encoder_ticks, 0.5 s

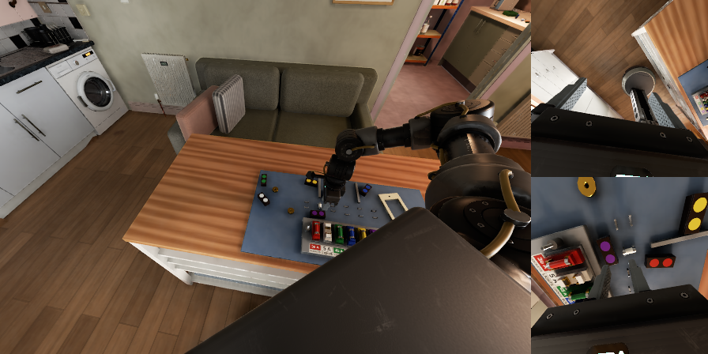R joints 74 67 -107 111 -62 -17 -101, 374 -447 80, 0 0 -100, 78 -63 0, 33. L joints -20 147 26 92 -79 51 122, 464 431 568, 0 0 -100, 0 -100 0, 110. Torso joints 868. Base. Head -29 50. Camera 118 -37 740, 57 -31 -76, -48 -88 0
2889,2815,831,3313,1345,1856,901,33,1816,3720,2347,3098,1148,2633,3434,110,868,0,0,2048,1723,2615

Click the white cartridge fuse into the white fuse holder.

2875,2781,838,3236,1364,1876,863,32,1817,3720,2347,3098,1147,2633,3434,110,868,0,0,2048,1723,2615
